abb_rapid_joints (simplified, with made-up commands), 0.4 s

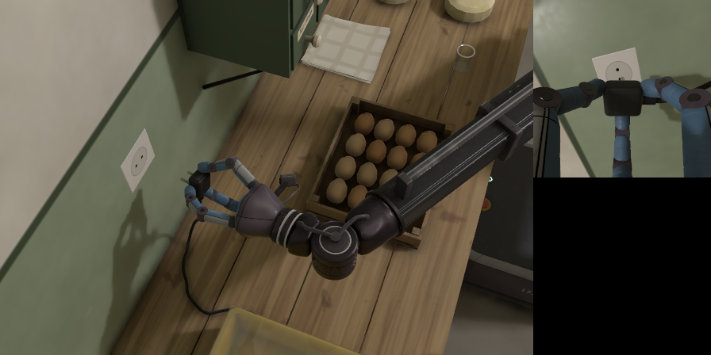R joints -60 217 221 -88 -68 -47, 737 720 293, 99 -15 -3, 8 69 -72, 35, tips 0 -27 145, 24 16 146, -18 11 145. Torso joints 621. Camera 406 1142 1139, 24 -47 -85, -92 -38 -4
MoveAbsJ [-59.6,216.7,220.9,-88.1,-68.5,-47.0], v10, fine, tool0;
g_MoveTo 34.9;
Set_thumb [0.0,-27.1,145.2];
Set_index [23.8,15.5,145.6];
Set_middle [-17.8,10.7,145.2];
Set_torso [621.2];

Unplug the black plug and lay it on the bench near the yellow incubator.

MoveAbsJ [-62.9,225.8,230.0,-83.2,-81.8,-31.3], v150, fine, tool0;
g_MoveTo 20.0;
Set_thumb [0.0,7.2,124.6];
Set_index [-17.5,-10.0,112.1];
Set_middle [21.1,-12.1,110.2];
